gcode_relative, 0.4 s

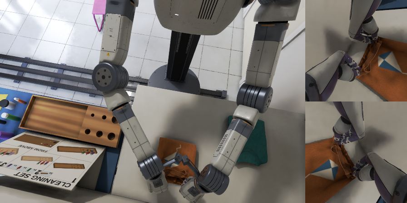R 667 -14 59, -21 -12 -97, 84 48 -24, 0, tips 14 42 125, 21 54 126, 4 54 125, -13 47 122, -28 49 109. L 669 112 61, -21 12 -97, -84 49 24, 0, tips 15 -39 124, 21 -51 126, 3 -48 124, -13 -47 122, -28 -49 109. Base. Camera 600 -39 893, -29 -8 -95, -19 98 -2

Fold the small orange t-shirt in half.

T1 G91 G1 X3.2 Y-0.2 Z-4.6
T2 G91 G1 X3.3 Y-0.1 Z-4.6 A0.0 B0.0 C0.0 S0.4
